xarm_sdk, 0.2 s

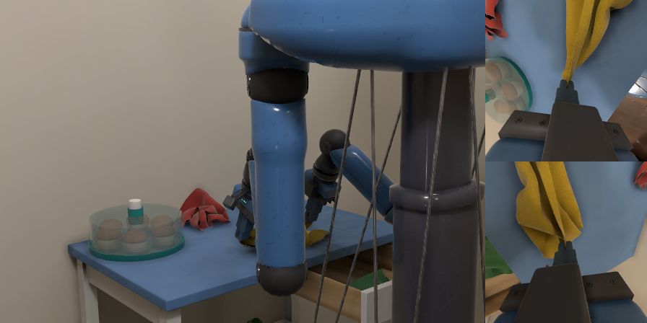R 417 -141 879, 41 0 -91, 91 6 41, 2. L 397 90 881, 43 0 -90, -90 -10 -43, 2. Base. Camera -984 1012 1401, 81 -55 -20, -56 -83 -3
right.set_servo_cartesian([416.9, -140.6, 878.7, 155.6, 1.4, 93.3])
right.set_gripper_position(22)
left.set_servo_cartesian([396.9, 90.0, 880.7, -154.6, -2.6, -85.0])
left.set_gripper_position(17)
base.move(0.0, 0.0, 0.0)

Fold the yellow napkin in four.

right.set_servo_cartesian([408.3, -142.3, 879.0, 154.5, 1.7, 92.6])
right.set_gripper_position(50)
left.set_servo_cartesian([393.6, 95.1, 881.3, -154.1, -1.3, -87.2])
left.set_gripper_position(27)
